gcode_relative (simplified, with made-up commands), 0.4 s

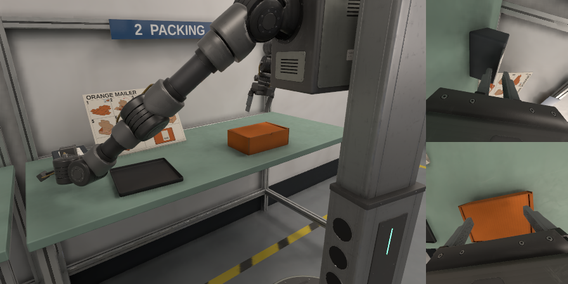R 544 -36 160, 13 20 -97, 18 -97 -18, 109. L 503 766 77, 99 3 -17, 16 4 99, 24. Base. Camera -543 632 434, 88 -35 -32, -38 -92 -3

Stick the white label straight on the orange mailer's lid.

T2 G91 G1 X0.0 Y0.1 Z-0.3 A-0.1 B0.0 C-0.2 S0.0
